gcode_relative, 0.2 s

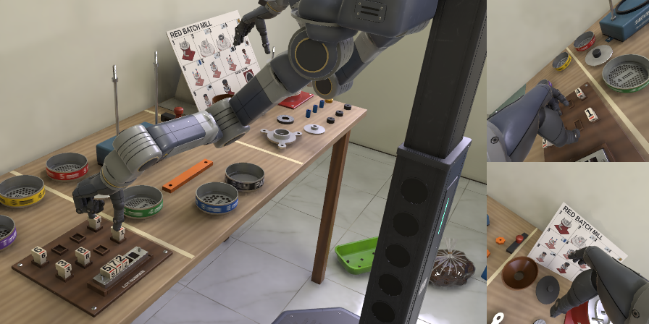R 553 -248 251, 0 0 -100, 100 0 0, 96, tips 15 -12 123, 21 106 124, 4 106 125, -13 107 122, -28 104 102. L 374 513 80, 0 0 -100, -100 -8 0, 35, tips 15 -12 124, 15 -81 125, 6 -43 74, -10 -41 64, -22 -40 57. Base. Camera -370 1111 742, 49 -72 -48, -81 -59 7

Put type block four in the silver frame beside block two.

T2 G91 G1 X39.6 Y-17.5 Z-2.6 A0.0 B0.0 C0.0 S35.0
T2 M100 (ring) 0.0 0.2 1.3
T2 M100 (little) 0.2 -0.1 1.1
